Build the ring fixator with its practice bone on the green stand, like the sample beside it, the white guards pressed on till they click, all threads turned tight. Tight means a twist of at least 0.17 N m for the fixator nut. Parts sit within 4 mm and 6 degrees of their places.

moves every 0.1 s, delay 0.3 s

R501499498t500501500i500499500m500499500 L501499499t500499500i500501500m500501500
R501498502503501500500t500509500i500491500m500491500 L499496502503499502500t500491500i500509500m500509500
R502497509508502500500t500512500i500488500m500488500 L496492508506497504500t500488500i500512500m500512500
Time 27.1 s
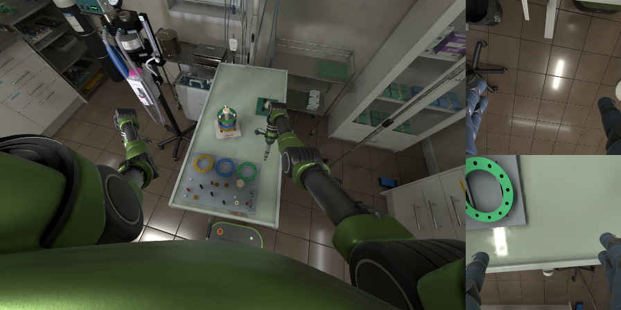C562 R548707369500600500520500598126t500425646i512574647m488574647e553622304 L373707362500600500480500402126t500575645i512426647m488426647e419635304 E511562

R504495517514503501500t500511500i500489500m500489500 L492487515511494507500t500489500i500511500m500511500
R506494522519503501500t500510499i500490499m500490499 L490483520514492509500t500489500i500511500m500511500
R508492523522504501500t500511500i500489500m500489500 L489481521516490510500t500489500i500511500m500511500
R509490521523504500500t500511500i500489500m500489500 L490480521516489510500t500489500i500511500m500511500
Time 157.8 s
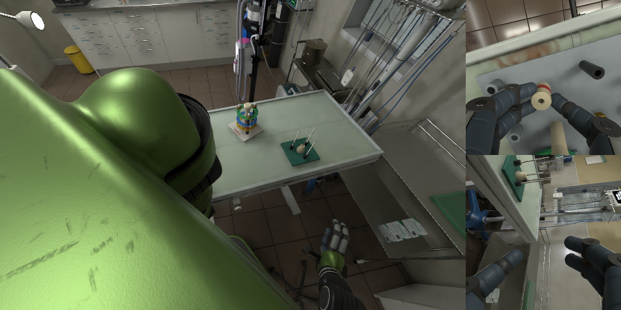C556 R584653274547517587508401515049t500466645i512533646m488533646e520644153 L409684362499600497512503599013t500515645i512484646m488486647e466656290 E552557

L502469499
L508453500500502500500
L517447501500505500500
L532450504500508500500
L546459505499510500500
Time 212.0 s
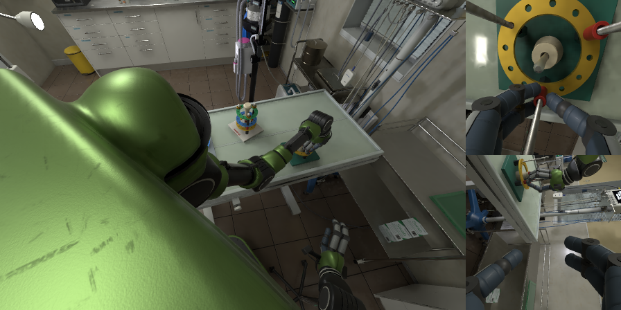C556 R583653274547517587508401515049t500466645i512533646m488533646e519644153 L600681374492600499596508527004t500510645i512489647m488490646e520636318 E552557

Lt500504500i500496500m500496500
Lt500506500i500495500m500494500
Li500497500m500496500
Lt500503500
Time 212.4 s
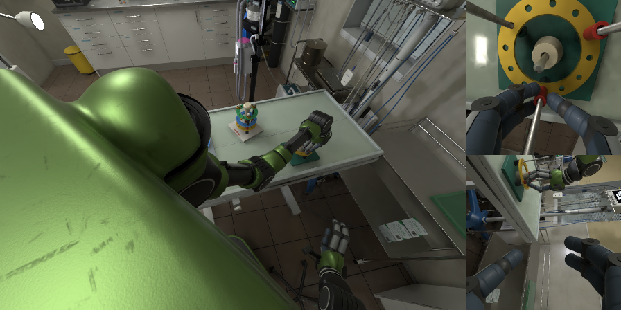C556 R583653274547517587509401515049t500466645i512533646m488533646e519644153 L600681374492600499596508527008t500512646i512487647m488488647e520636318 E552557

hold
hold
hold
hold
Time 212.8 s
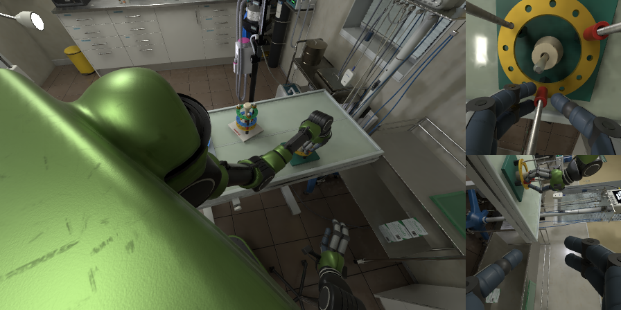C556 R583653274547517587509401515049t500466645i512533646m488533646e519644153 L600681374492600499596508527018t500518646i512483647m488483647e520636318 E552557

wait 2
L499491500
L499476500
L499459500
L499445499
L500436499
L500431499
L491438498500499500500t500499500i500501500m500501500
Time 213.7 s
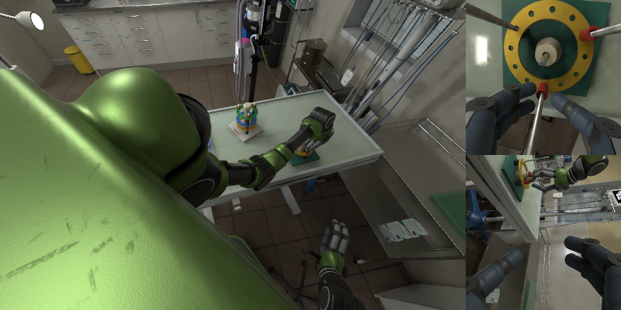C556 R583653274547517587508401515049t500466645i512533646m488533646e519644153 L600672374492600499596508527018t500518646i512483647m488483647e521634319 E552557

L475450496500498500500
L457469494500496500500
L443486491499495501500
L435499490499495501500
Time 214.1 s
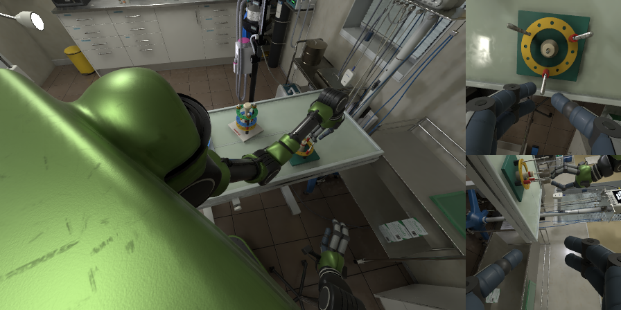C556 R583653274547517587509401515049t500466645i512533646m488533646e519644153 L599649374492600499596508527017t500518646i512484647m488484647e524631322 E552557

L432505490499495501500
L432509490500495500500
L432510490500494500500
L432511489500494500500
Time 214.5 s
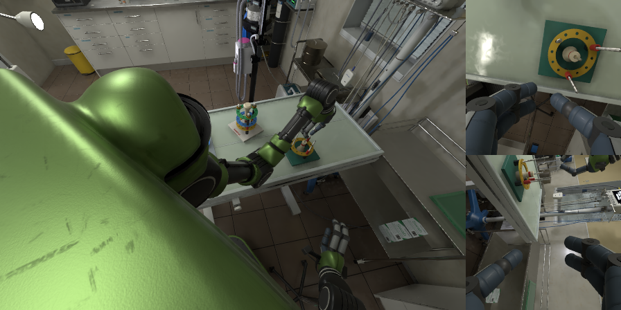C556 R583653274547517587508401515049t500466645i512533646m488533646e519644153 L583644372492600498594508532016t500517646i512484647m488484646e517636320 E552557

L432512489499494501500
L432512489499495501500
L432513490499495501500
L433513490500495500500
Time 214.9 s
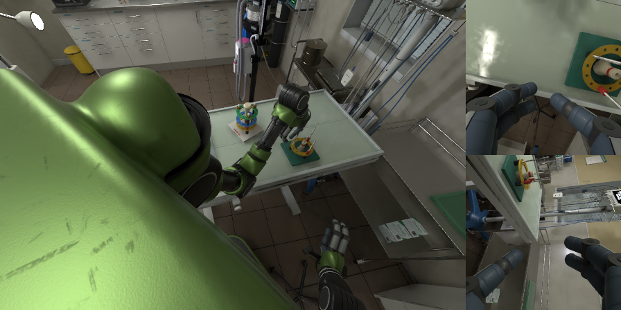C556 R584653274547517587508401515049t500466645i512533646m488533646e519644153 L556648368493600498592507539016t500517646i512484647m488484646e499648312 E552557

L433513490500494501500
L434513489500494501500
L434513489500494501500
L434514489500495500500
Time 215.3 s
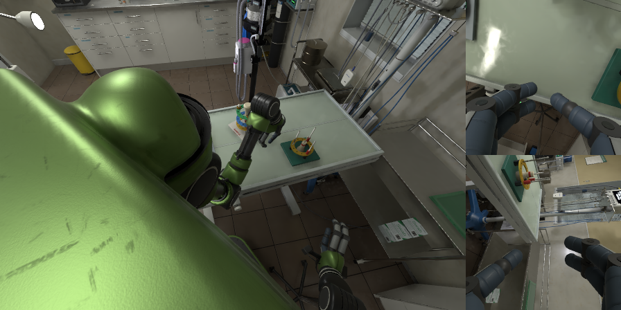C556 R584653274547517587508401515049t500466645i512533646m488533646e519644153 L533652365494600497589507545016t500517646i512484647m488484646e486653302 E552557

L434514490500495500500
L434515490500494500500
L434515490500494501500
L434515489500494501500
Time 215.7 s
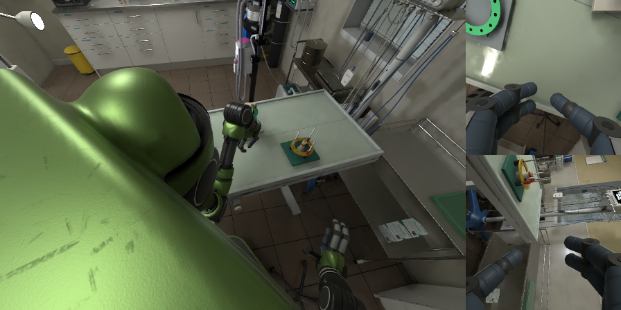C556 R584653274547517587508401515049t500466645i512533646m488533646e520644153 L512656362494600497586507550016t500517646i512484647m488484646e478656294 E552557

L435515489500495501500
L435516489500495501500
L435517490500495501500
L434517491500494501500
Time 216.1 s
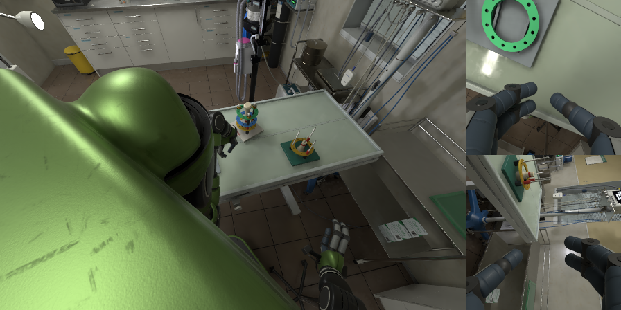C556 R584653274547517587508401515049t500466645i512533646m488533646e520644153 L486663359495600496582507557016t500517646i512484647m488484646e474656280 E552557

L434517491500494501500
L435518490500494501500
L435519490500495500500
L435519490499495500500
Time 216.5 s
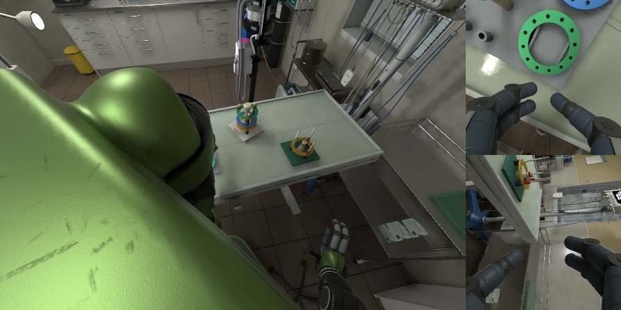C556 R584653274547517587508401515049t500466645i512533646m488533646e520644154 L463668356495600496578506562016t500517646i512484647m488484646e476656277 E552557

L435520491499495501500
L436521492500495501500
L439522492500495501500
L447522492
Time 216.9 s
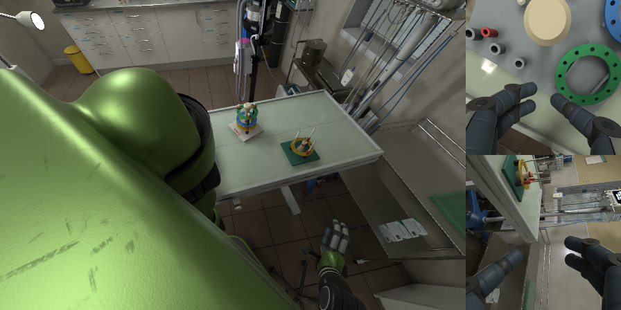C556 R584653274547517587508401515049t500466645i512533646m488533646e520644154 L440675352496600496574506567016t500517646i512484647m488484646e475656281 E552557

L459520494
L474516496
L488508498500501501500
L497503499
